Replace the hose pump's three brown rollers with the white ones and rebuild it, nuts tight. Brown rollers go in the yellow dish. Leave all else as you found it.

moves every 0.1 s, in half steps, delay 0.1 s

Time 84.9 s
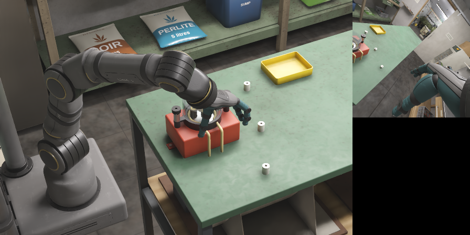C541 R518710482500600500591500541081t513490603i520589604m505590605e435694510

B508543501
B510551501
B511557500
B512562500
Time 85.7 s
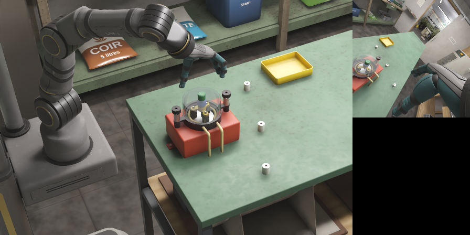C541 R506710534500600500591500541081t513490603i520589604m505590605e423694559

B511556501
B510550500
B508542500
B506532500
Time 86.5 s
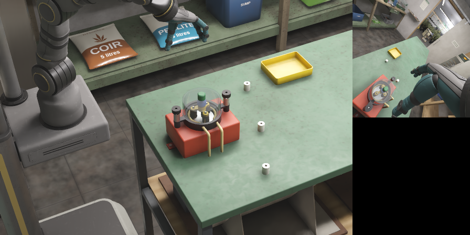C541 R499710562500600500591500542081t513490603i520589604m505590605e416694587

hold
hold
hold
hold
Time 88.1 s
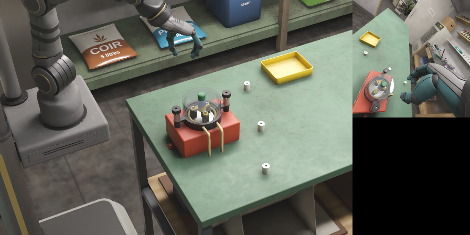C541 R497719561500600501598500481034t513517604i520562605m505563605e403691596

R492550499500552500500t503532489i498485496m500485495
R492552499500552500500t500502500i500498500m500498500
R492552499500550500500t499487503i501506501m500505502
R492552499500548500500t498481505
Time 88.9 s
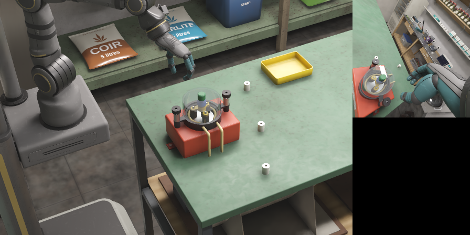C541 R494734560500600500576500435031t513518604i520561605m505561605e399691601

R497522500500520500500
R497520500498520501500
R497520500500520500500
R497520500500518500500
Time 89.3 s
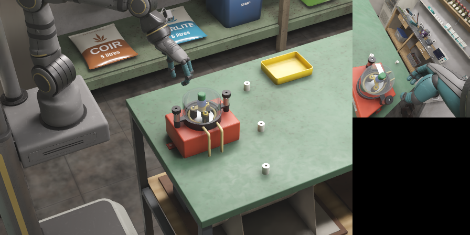C541 R494737560500600500569500428031t513518604i520561605m505561605e399691601

R497520500500518500500
R499520498500518500500
R499520498500518500500
R499520498500520500500
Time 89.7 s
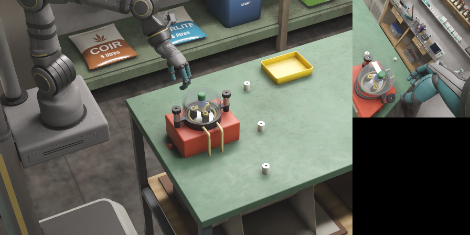C541 R493741560500600500562500421031t513518605i520561605m505561605e400691601

R497518500500520500500
R497518500500520500500
R497518500500518500500
R497518500498518501500
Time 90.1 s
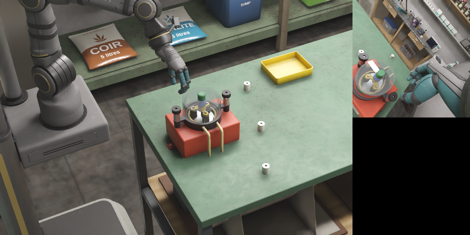C541 R493744560500600500553500415031t513518605i520561605m505561605e401691601

R499518498500518500500
R500518500500518500500
R499518498500520500500
R497516500500520500500
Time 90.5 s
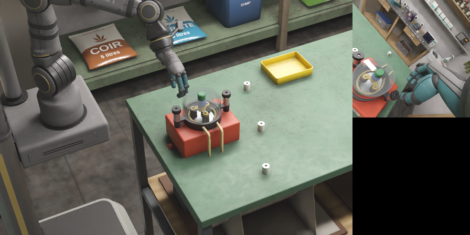C541 R492747560500600500544500410031t513518605i520561605m505561605e402691600

R498516501500520500500
R498516501501518502500
R500516500501518502500
R499514498500518500500
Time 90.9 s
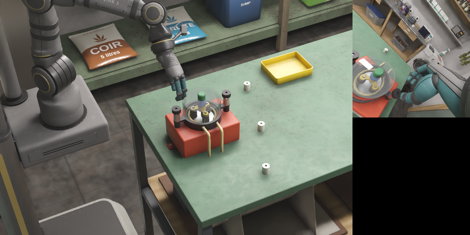C541 R492749560500600500534500406031t513518605i520561605m505561605e404691599

R499514498500518500500
R499514498500518500500
R500512500500520500500
R500512500500520500500
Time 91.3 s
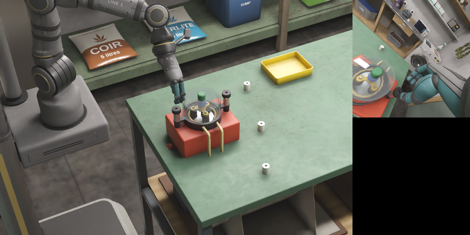C541 R491751560500600500524500403031t513518605i520561605m505561605e406691598

R498512501498520501500
R499512498498518501500
R500510500500518500500
R500510500500518500500
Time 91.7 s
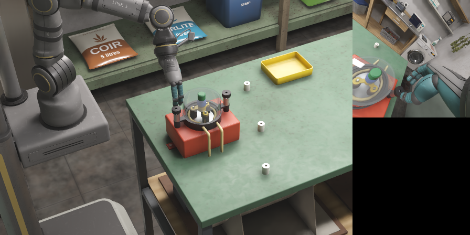C541 R491753560500600500513500401031t513518605i520561605m505561605e408691596

R500508500500518500500
R500508500500520500500
R500506500500520500500
R500506500500520500500
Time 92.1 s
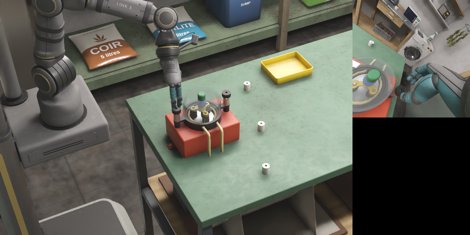C541 R491755560500600500503500400031t513518605i520561605m505561605e411692595

R500504500500518500500
R500504500500518500500
R500504500500516500500
R500504500500516500500
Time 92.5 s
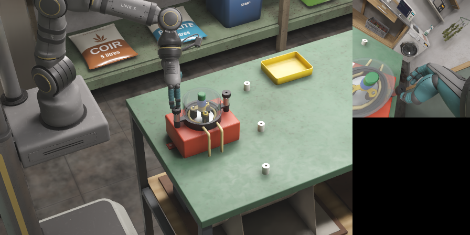C541 R491755560500600500493500400031t513518605i520561605m505561605e413692594

hold
hold
hold
hold
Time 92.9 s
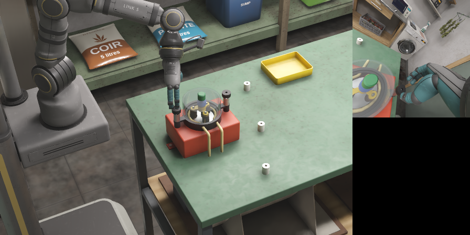C541 R491756560500600500488500401031t513518605i520561605m505561605e414692593

R503516500
R503532500501500502500
R503542500
R503542500
R502530499
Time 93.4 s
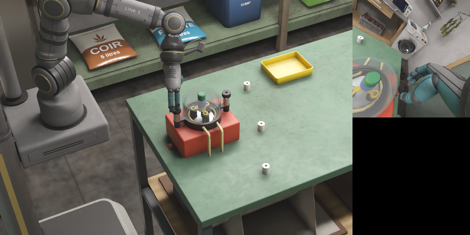C541 R491760560500600500488500401031t513518605i520561605m505561605e416693592

hold
hold
R500502500t500503500i500498500m500497500
Rt500506500i500496500m500495500
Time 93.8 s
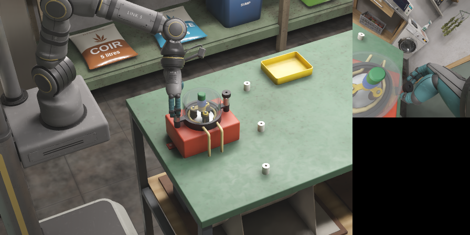C541 R491763560500600500488500401031t513518605i520561605m505561605e417693592

Ri500496500m500495500
Rt500505500i500496500m500495500
Rt500499500i500496500m500495500
Rt500499500i500496500m500500499
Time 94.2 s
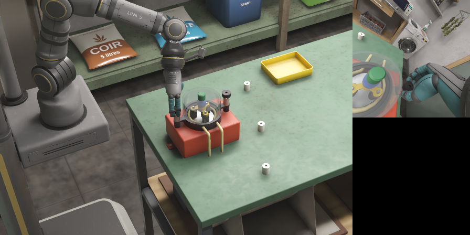C541 R491763560500600500488500401022t513521605i520555605m505556605e417693592

Ri500498500m500500499
Rt501512497i500497499m500494498
Rt502522493i499491497m500489496
Rt502522493m499489496
Rt501519494
Rm499489496
R500500500500498500500
R500500500500478500500
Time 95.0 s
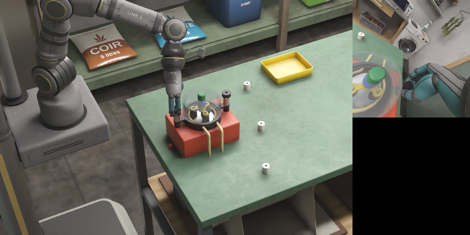C541 R491763560500600500488500401018t513524604i520554605m505555605e417693592

R500500500500456500500
R500498500500440500500
R500498500500432500500
R500498500500430500500t500521492i498491497m500488495
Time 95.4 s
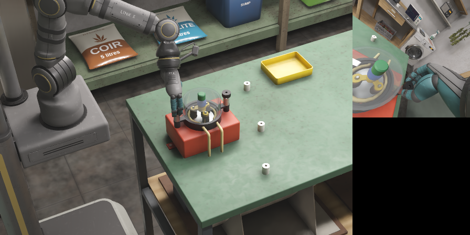C541 R491763560499600500521501402017t514524604i520554605m505554605e410692595

R502498499499432498500t499520493m500489496
R502498499499450498500
Rt500522492i498490497m500488495
Rt500525490i498489496m500487494
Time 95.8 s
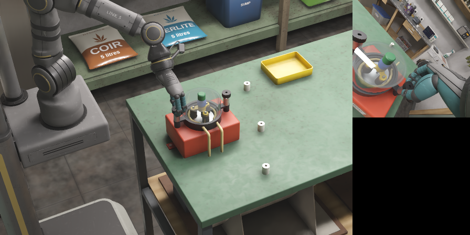C541 R491763560500600500545500411017t514524604i520554605m505554605e404691599

Rt499523491i499490497m500488495
Rt499520493i499492498m500489496
Rt499523491i499491497m500488495
Rt499512497i499495499m500494498
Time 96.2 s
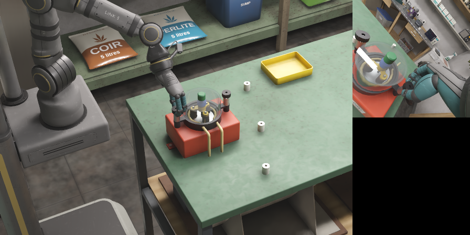C541 R491763560500600500546500411020t514522605i520554605m504555606e404691599

Rt501500500i499500500m500499500
Rt500499500i500501500m500501500
Rt500499500i500502500m500502500
Rt500499499i500502499m500502499
Rt500498500i500503500m500503500
Rt500497500i500503500m500503500
Rt500498500i500501500
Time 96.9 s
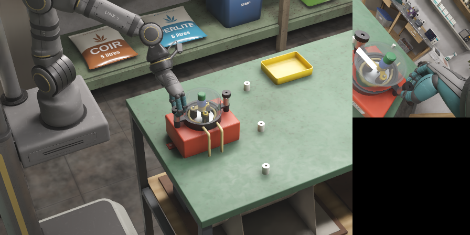C541 R491763560500600500546500411025t514520605i520558605m505558605e404691599

R501500502500504500500t499499500i500501500
R501500502500508500500
R487500503500510500500m501501500
R462500504
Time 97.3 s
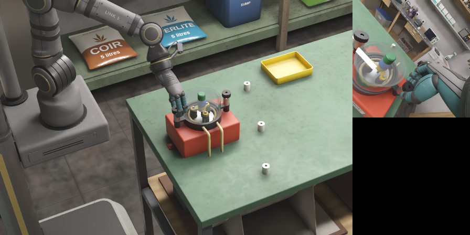C541 R491763560500600500544500410027t513519605i520558605m505559605e404691599

R462500507i500501501e471500528
R489500509
R518500517
R534502527i499494499
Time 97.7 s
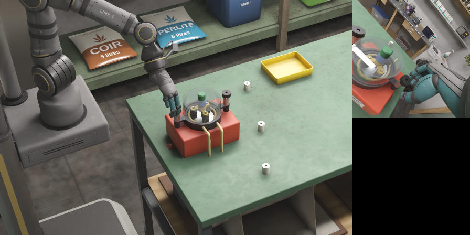C541 R487763561500600500541500409031t513519605i521565606m505560605e402691601

R542500515i499492499
R549500485i499491498
R537500466i499492498m500495499
R506500462i500499500m500495499
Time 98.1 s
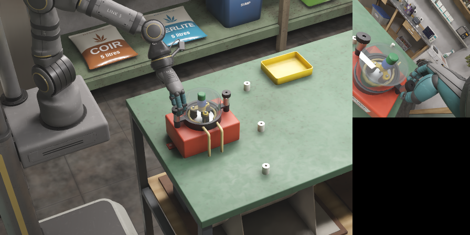C541 R494763560500600500541500409027t513519605i519557605m505561606e407691597

R477500467i501502501m500499500
R461500467i501503501
R454500480t495503499
R451500512t493507499i500501500
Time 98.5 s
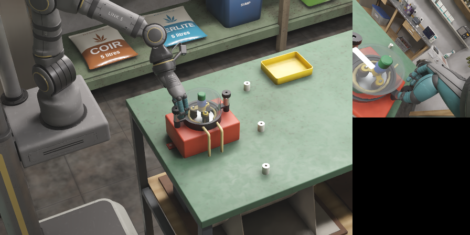C541 R491763557500600500542500409035t517512605i520559605m505559606e405691599

R470500536t495510499
R502500542t499503500
R527500535t501500500
R539500533
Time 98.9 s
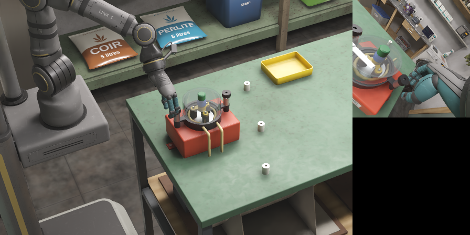C541 R486763560500600500541500409028t511520604i520562606m505559606e402691601

R543500520
R547500486i500493499
R536500465i500494499m501495499
R508500461i500498499m500495498
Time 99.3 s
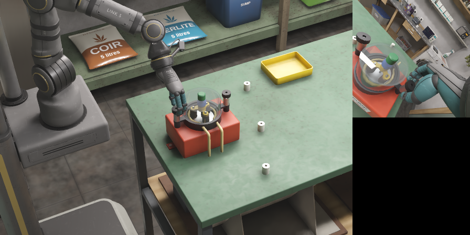C541 R493763561500600500541500409029t512519604i520559605m505562606e407691597

R479500466i500501500m500499499
R463500465
R454500480
R451500512t494508499
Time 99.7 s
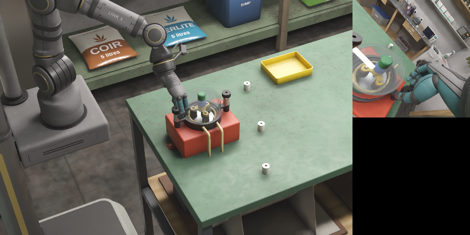C541 R491763556500600500542500409035t517511605i520559605m505559605e405691599

R468500537t496510499
R502498542t499504499
R527500535t501500500
R539500533
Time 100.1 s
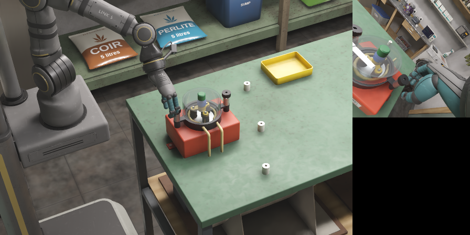C541 R486763560500600500541500409028t512521604i520562605m505559605e402691601

R545500518i500496500
R547500486i500493499
R536500465i500493499
R508500461i500498499m500495499
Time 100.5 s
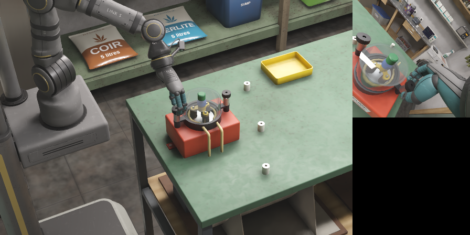C541 R493763561500600500541500409028t513520604i520559605m505562605e407691597

R479500466i500501500m500499500
R463500465
R453500478
R450500511t494507499
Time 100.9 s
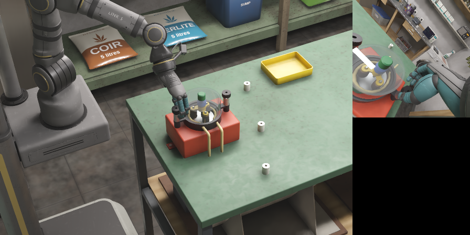C541 R491763556500600500542500409035t517511605i520559605m505559605e405691599

R468500537t495510499
R500500543t499504499
R527500535t501500500
R539500533
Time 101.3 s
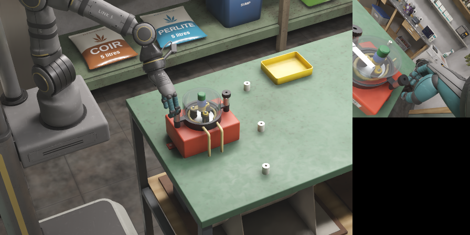C541 R486763560500600500541500409028t512520604i520562605m505560605e401691601

R545500518
R549500485i500493499
R536500465m501495499
R508500461i500498500
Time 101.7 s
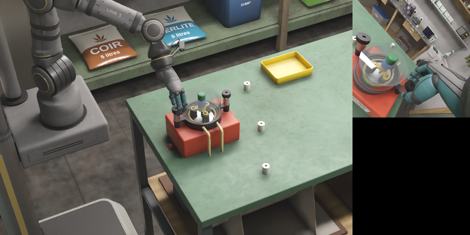C541 R494763560500600500541500409028t513519604i520559605m505561605e407691597

R479500466i500501500
R461500467
R454500480
R451500512t494508499m500501500e459500542
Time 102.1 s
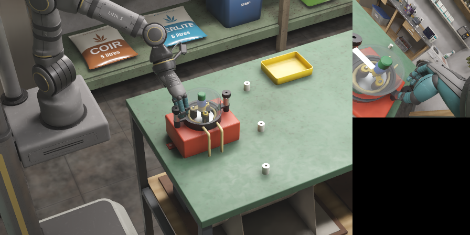C541 R491763556500600500542500409035t517511605i520559605m506559605e404691599

R468500537t495510499
R502500542t499504500
R527500535t501500500
R537500532i500499500
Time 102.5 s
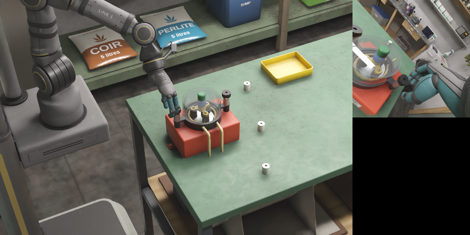C541 R486762560500600500541500409028t512521604i519562605m506560605e402691602

R545500518i501496500
R547500486i501493500
R536502465i500493500m500494499
R508502461i500498500
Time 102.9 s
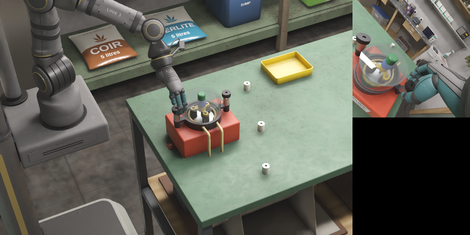C541 R493762561500600500541500409029t513519604i520559605m506562605e407691597

R479500466i500501500m500498500
R463498465t499501500m500500501
R454500480m500501500
R450500511t493507499
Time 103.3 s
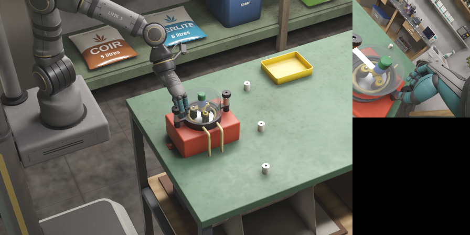C541 R490762556500600500541500409035t516512605i520559605m506559605e405691599

R468500537t495510499
R502498542t499504500
R527500535t501500500
R539500533
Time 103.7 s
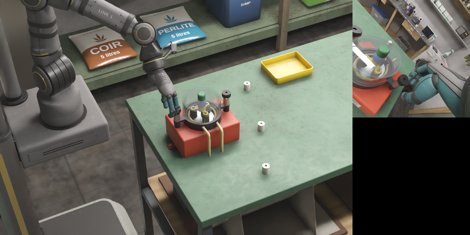C541 R487762560500600500541500409029t512520604i520563606m506560605e402691602

R545500518
R547500486i500493499
R536502465i499494499m500495499
R506502462i499498499m500495499
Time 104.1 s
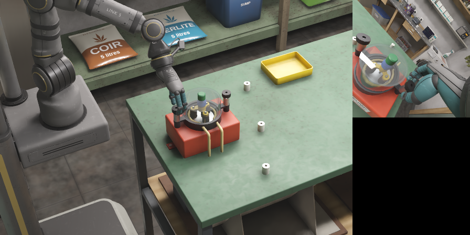C541 R493762561500600500541500409029t512519604i520559605m505562605e407691597

R479500466i500501500m500499500
R463498465500500500500
R467498477t497504500
R489500509t495508499
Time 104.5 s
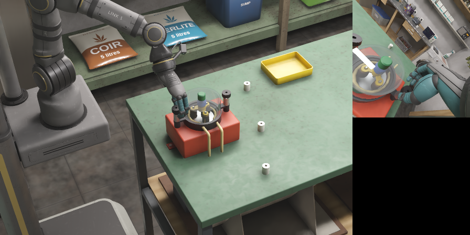C541 R491762556500600500541500409036t516511605i520559605m505559605e405691599

R507500532t496511499
Rt498509499
R509500518t500506499
Rt501503499
